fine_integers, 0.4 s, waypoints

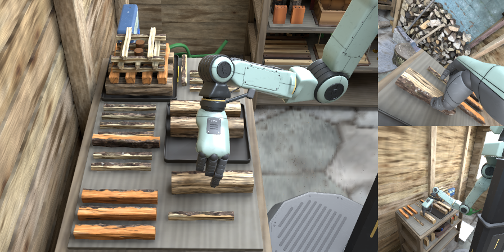R 279 462 98, 7 6 -100, -59 81 1, 41, tips 20 14 149, 20 97 150, 8 53 89, -13 49 80. Base. Camera -137 1154 1015, 42 -59 -69, -81 -59 1
27914,46214,9752,-9410,29087,509,4124,1974,1441,14862,1990,9692,14988,813,5258,8920,-1331,4864,7968,0,0,0

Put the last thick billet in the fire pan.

28239,45873,8649,-9386,29045,503,4117,1968,1437,14862,1992,9706,14989,814,5266,8890,-1329,4862,7977,0,0,-8
